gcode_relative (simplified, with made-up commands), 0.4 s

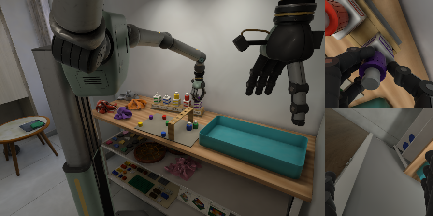R 516 -383 511, 0 0 -100, 0 100 0, 126, tips 0 -75 145, 23 74 147, 0 74 147, -23 74 147. L 536 603 130, 0 0 -100, 94 34 0, 35, tips 0 21 144, 23 -15 144, 0 -32 148, -23 -7 142. Base. Camera 289 -753 670, -2 91 -41, 100 0 -5

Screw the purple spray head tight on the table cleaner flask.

T2 G91 G1 X-0.1 Y-0.3 Z-0.2 A0.0 B0.0 C0.0 S50.3
T2 M100 (thumb) 0.0 5.9 1.0
T2 M100 (index) 0.0 -17.5 1.9
T2 M100 (middle) 0.0 -2.7 -1.0
T2 M100 (ring) 0.0 -24.0 4.1
